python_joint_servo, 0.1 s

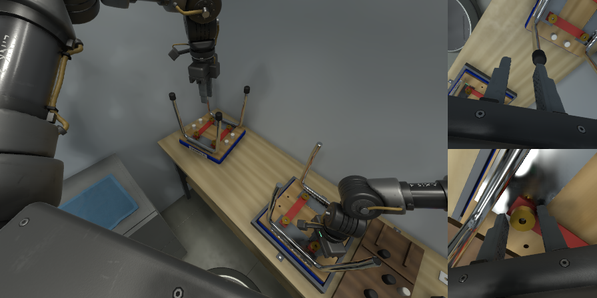R joints 83 28 -126 117 -59 -19 -115, 360 -227 74, -8 -4 -100, 93 35 -9, 36. L joints 123 21 -126 81 -72 34 -125, 601 250 410, 0 -1 -100, 100 -2 0, 29. Torso joints 820. Base. Camera 123 25 752, 61 21 -76, 32 -95 0
right.servo_j([1.440, 0.483, -2.195, 2.050, -1.035, -0.323, -2.002])
right.gripper.move(0.036)
left.servo_j([2.139, 0.364, -2.203, 1.405, -1.251, 0.589, -2.189])
left.gripper.move(0.029)
torso.move(0.820)
base.move(0.000, 0.000, 0.000)

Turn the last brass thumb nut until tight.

right.servo_j([1.443, 0.483, -2.198, 2.056, -1.035, -0.329, -2.051])
right.gripper.move(0.026)
left.servo_j([2.140, 0.364, -2.202, 1.407, -1.251, 0.588, -2.187])
